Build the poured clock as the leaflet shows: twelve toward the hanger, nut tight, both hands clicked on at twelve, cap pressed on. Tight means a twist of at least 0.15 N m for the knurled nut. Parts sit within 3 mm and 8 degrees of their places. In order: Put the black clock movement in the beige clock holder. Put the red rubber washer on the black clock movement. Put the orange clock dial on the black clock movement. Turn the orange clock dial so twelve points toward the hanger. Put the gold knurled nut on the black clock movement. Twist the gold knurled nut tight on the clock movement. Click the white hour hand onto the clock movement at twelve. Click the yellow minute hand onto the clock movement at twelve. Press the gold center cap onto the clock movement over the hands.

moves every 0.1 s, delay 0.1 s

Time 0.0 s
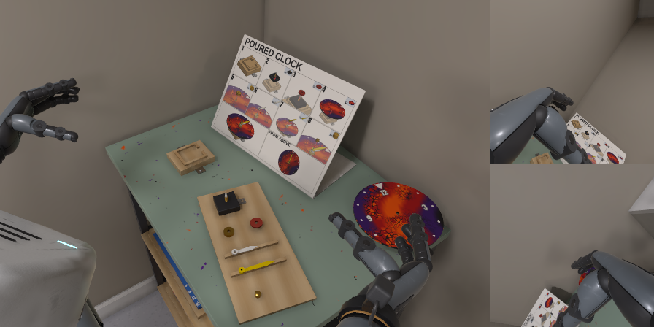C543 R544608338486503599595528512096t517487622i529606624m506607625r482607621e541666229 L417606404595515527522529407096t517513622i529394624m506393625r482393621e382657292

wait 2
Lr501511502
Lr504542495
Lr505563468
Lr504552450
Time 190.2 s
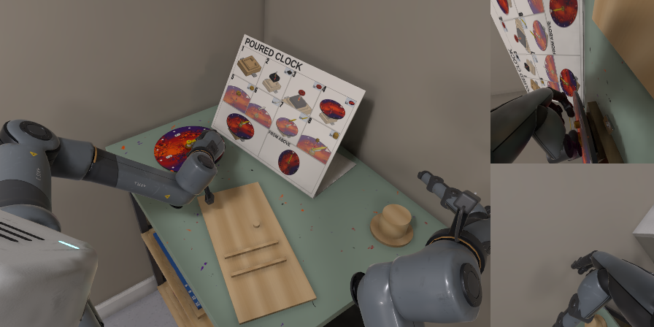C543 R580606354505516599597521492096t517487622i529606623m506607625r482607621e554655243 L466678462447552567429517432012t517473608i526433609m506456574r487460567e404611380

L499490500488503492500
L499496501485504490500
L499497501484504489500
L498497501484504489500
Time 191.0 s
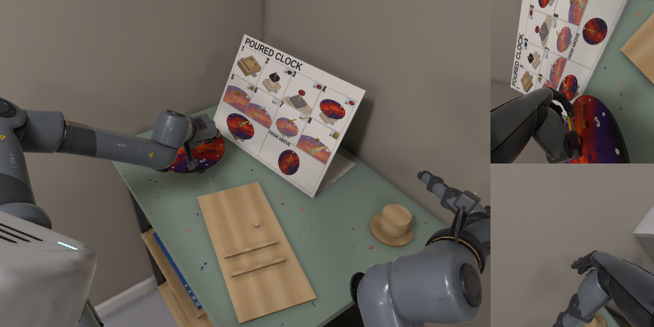C543 R579606354505515599597521492096t517487622i529606623m506607625r482607621e554655243 L466675462471585544425509435012t517473608i526433609m506456574r487460567e397596376

L498498502484506492500
L498498502484505493500
L498498502485504493500
L499499501486504494500
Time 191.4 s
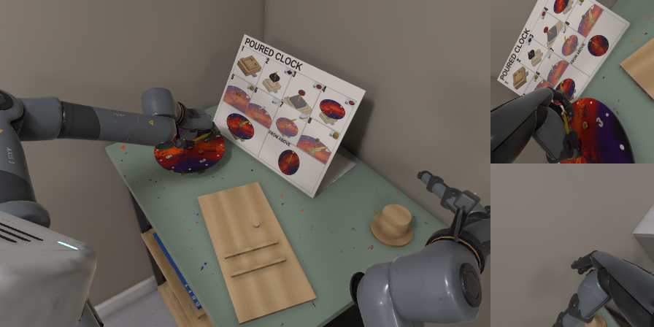C543 R579606354505515599597521492096t517487622i529606623m506607625r482607621e554655243 L466674462488597522419503441012t517473608i526433609m506456574r487460567e398593376

L499500501487505494500
L500500500488505494500
L499500499490503496500
L500500499493502497500
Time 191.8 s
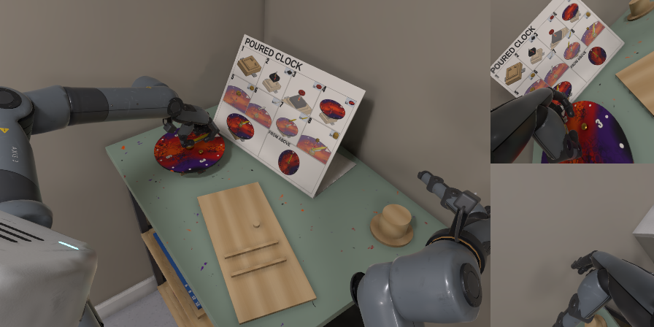C543 R580606354505515599597521492096t517487622i529606623m506607625r482607621e554655243 L466674462498600505416501446012t517473608i526433609m506456574r487460567e401594378

L500499500496501498500
hold
hold
hold
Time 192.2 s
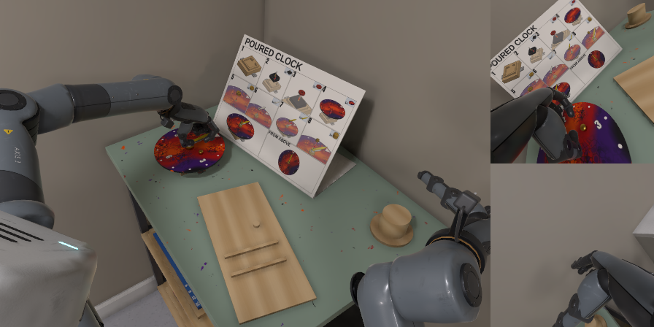C543 R580606354505515599597521492096t517487622i529606623m506607625r482607621e554655243 L466674462500600500415500447012t517473608i526433609m506456574r487460567e403595379

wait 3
L501510498
L502519496
L502520497
L501514499
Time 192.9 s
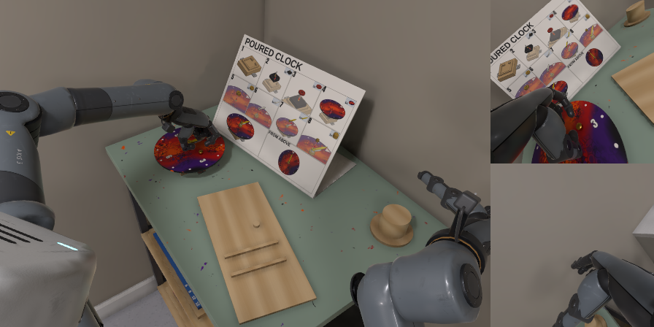C543 R580606354505515599597521492096t517487622i529606623m506607625r482607621e554655243 L466678461500600500415500447012t517473608i526433609m506456574r487460567e403597379

L500507500
hold
hold
hold
